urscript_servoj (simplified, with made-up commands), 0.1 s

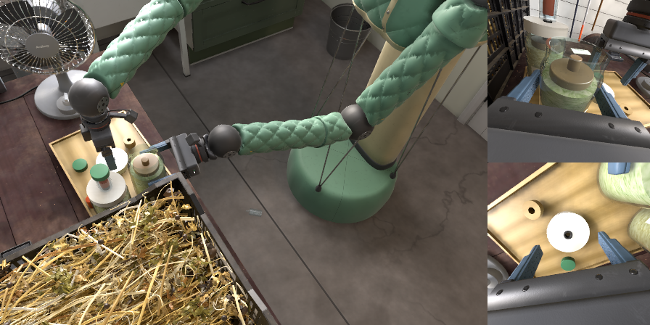R joints 76 2 -84 38 -103 82 -141, 1032 28 858, 0 0 -100, 7 100 0, 98. L joints 17 -8 0 95 4 -32 168, 952 148 883, 98 -10 -18, -11 -99 -1, 91. Torso joints 730. Base. Camera 1039 751 1771, -30 -48 -82, -90 44 6
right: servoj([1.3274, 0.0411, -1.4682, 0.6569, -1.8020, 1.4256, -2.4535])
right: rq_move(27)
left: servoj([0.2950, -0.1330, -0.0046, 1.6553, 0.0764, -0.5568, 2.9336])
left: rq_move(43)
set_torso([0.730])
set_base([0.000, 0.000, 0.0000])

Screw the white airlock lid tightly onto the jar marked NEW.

right: servoj([1.3230, 0.0397, -1.4697, 0.6529, -1.8033, 1.4203, -2.4549])
left: servoj([0.2953, -0.1331, -0.0045, 1.6560, 0.0752, -0.5589, 2.9333])
left: rq_move(74)
set_base([0.000, 0.000, 0.0002])
